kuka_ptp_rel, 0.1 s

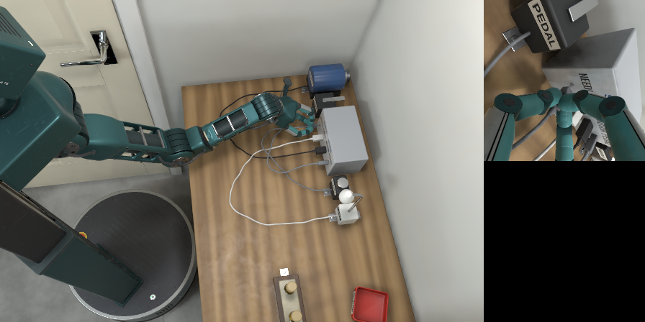R joints 33 34 79 18 -83 58, 609 -351 63, 46 -64 -61, -35 -77 54, 2, tips 0 -12 151, 1 1 146, -12 7 152. Torso joints 583. Base. Camera -37 -530 1255, 32 21 -92, 60 -80 3

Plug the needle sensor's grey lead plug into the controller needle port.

PTP_REL {A1 -0.02, A2 -0.03, A3 0.09, A4 -0.02, A5 -0.04, A6 0.03}
GRIP(0.0)
SET_thumb({thumb_x 0.0, thumb_y -1.4, thumb_z 0.4})
SET_index({index_x 1.6, index_y 1.1, index_z 1.0})
SET_middle({middle_x -1.5, middle_y 0.5, middle_z 1.5})
